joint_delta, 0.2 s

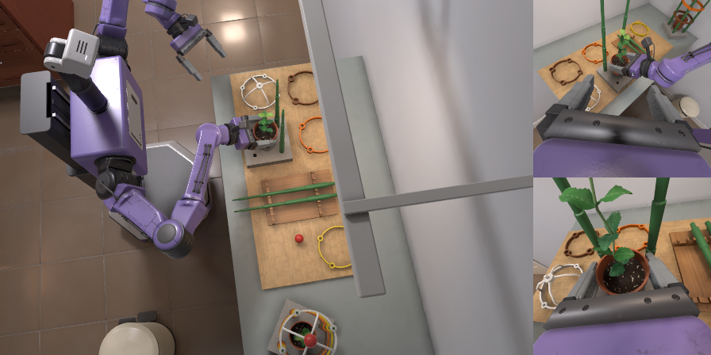R joints 120 51 69 129 23 73 64, 558 -114 120, 87 16 -47, 18 -98 0, 80. L joints 149 54 79 121 102 62 8, 412 42 308, 52 -62 -59, -76 -65 0, 94. Torso joints 612. Base. Camera 498 -697 1477, 2 30 -95, 99 -14 -2

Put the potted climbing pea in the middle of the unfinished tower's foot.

R491502493504483498511497 B500500500
